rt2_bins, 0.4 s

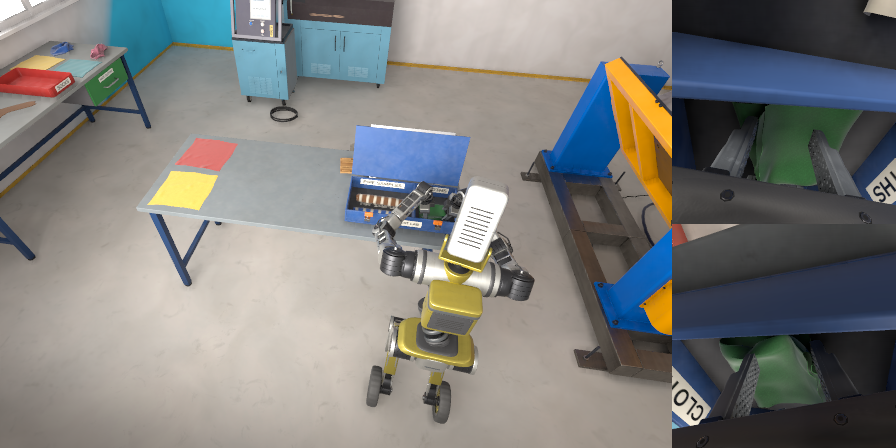R 609 -11 45, 29 24 -93, -95 -5 -31, 52. L 595 84 45, 26 -21 -94, 96 6 26, 52. Base. Camera -821 276 1386, 67 13 -73, 22 -98 2

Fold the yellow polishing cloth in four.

0 125 127 144 129 131 128 135 130 129 144 128 125 128 135 128 128 128
